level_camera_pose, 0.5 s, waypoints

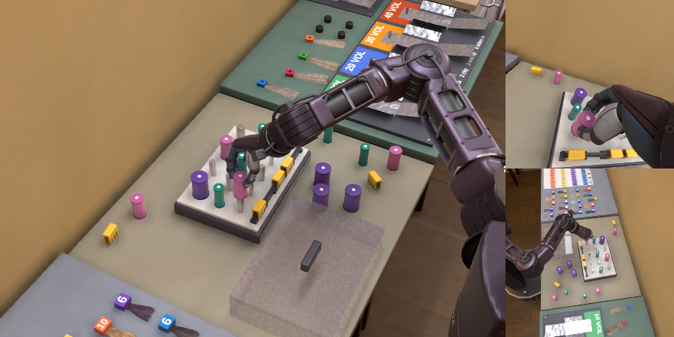R -28 911 902, -19 97 -16, -63 0 78, 22, tips 13 21 104, 20 55 105, 6 56 105, -8 35 47, -18 35 43. Base. Camera 1049, 0 70 71, 100 1 0
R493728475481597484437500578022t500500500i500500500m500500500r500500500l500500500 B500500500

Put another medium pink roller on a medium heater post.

R493738475481597485437500578008t501512497i499493498m500494498l500499501
